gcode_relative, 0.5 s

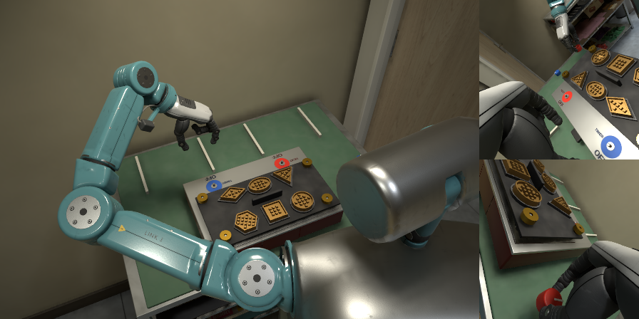R 422 -63 912, 0 0 -100, 58 81 0, 11, tips 16 27 124, 15 64 125, 6 44 66. L 478 351 1045, 0 0 -100, -25 97 0, 34, tips 15 -13 124, 15 -81 126, 6 -44 74. Base. Camera -179 259 1683, 68 0 -73, -4 -100 -3

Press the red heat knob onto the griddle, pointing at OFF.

T1 G91 G1 X50.6 Y91.4 Z38.8 A0.2 B0.3 C10.9 S0.0
T1 M100 (middle) 0.1 1.0 -2.4
T2 G91 G1 X0.0 Y0.0 Z0.0 A0.0 B0.0 C0.0 S33.6
